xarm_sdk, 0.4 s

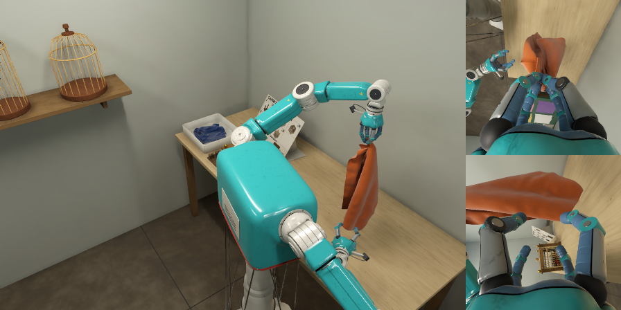R 330 -125 235, 71 69 -14, -56 43 -71, 68, tips 0 -41 124, 41 0 123, 0 40 123, -41 0 123. L 468 30 562, 0 0 -100, 38 93 0, 1, tips 0 4 124, 6 0 124, 0 -11 122, -11 0 122. Base. Camera -420 -893 1353, 26 76 -59, 94 -34 -2
right.set_servo_cartesian([329.8, -125.1, 235.0, -100.8, 43.8, -53.2])
right.set_gripper_position(456)
right.move_thumb(0.0, -40.8, 123.5)
right.move_index(40.7, 0.0, 123.5)
right.move_middle(0.0, 40.3, 123.4)
right.move_ring(-40.6, 0.0, 123.1)
left.set_servo_cartesian([467.8, 30.4, 561.6, -179.9, 0.2, 157.8])
left.set_gripper_position(9)
left.move_thumb(0.0, 3.5, 123.6)
left.move_index(6.2, 0.0, 124.4)
left.move_middle(0.0, -11.2, 122.0)
left.move_ring(-11.2, 0.0, 121.5)
base.move(0.0, 0.0, 0.0)

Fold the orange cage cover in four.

right.set_servo_cartesian([320.4, -99.0, 212.9, -99.3, 43.4, -63.8])
right.set_gripper_position(470)
right.move_thumb(0.0, -41.4, 123.6)
right.move_index(41.8, 0.0, 123.6)
right.move_middle(0.0, 41.3, 123.5)
right.move_ring(-41.9, 0.0, 122.7)
left.set_servo_cartesian([468.1, 27.5, 570.2, -179.4, 0.2, 169.4])
left.set_gripper_position(0)
left.move_thumb(0.0, -20.3, 106.0)
left.move_index(-27.1, 0.0, 96.1)
left.move_middle(0.0, 18.0, 100.3)
left.move_ring(16.5, 0.0, 100.8)
